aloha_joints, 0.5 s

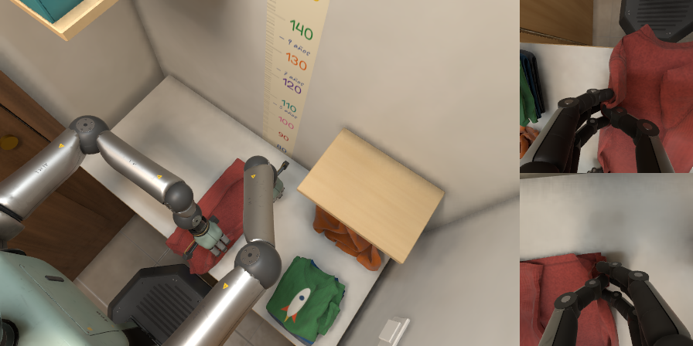R joints 90 7 -120 56 -59 7 -127, 685 -108 42, 17 -3 -99, 0 -100 3, 0, tips 0 -6 144, 23 -5 144, 0 11 148, -23 -5 143. L joints 79 14 -96 104 -64 -12 87, 421 -94 81, 0 -34 -94, -2 94 -34, 0, tips 0 3 141, 23 0 143, 0 -13 148, -23 0 143. Torso joints 742. Base. Camera 372 -292 1176, 28 21 -94, 62 -78 1
[1.384, 0.247, -1.683, 1.821, -1.109, -0.210, 1.514, 0.00, 0.000, 0.003, 0.141, 0.023, 0.000, 0.143, 0.000, -0.013, 0.148, -0.023, 0.000, 0.143, 1.566, 0.130, -2.101, 0.985, -1.036, 0.124, -2.209, 0.00, 0.000, -0.006, 0.144, 0.023, -0.005, 0.144, 0.000, 0.011, 0.148, -0.023, -0.005, 0.143, 0.742, 0.000, 0.000, 0.000]

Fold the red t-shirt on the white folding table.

[1.359, 0.365, -1.693, 1.881, -1.044, -0.203, 1.358, 0.00, 0.000, -0.006, 0.137, 0.023, 0.000, 0.143, 0.000, 0.001, 0.143, -0.023, 0.000, 0.143, 1.559, 0.108, -2.095, 0.973, -1.031, 0.118, -2.195, 0.00, 0.000, 0.006, 0.139, 0.023, -0.005, 0.144, 0.000, -0.002, 0.144, -0.023, -0.006, 0.143, 0.742, 0.000, 0.000, 0.000]
